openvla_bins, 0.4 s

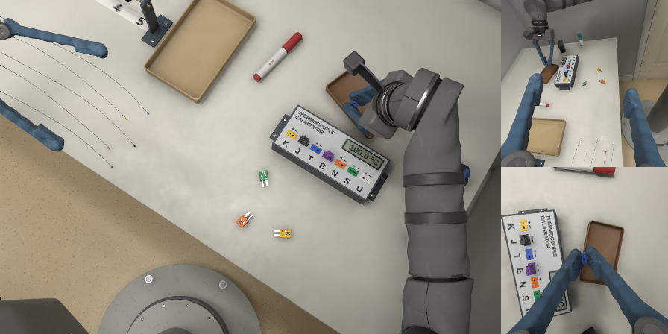R 191 -114 913, -18 -13 97, 53 -85 -1, 6. L -232 -93 671, 83 38 41, -48 86 16, 124. Camera 963, 0 -24 -97

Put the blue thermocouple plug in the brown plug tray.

150 114 161 147 140 126 1 128 128 128 128 128 128 255
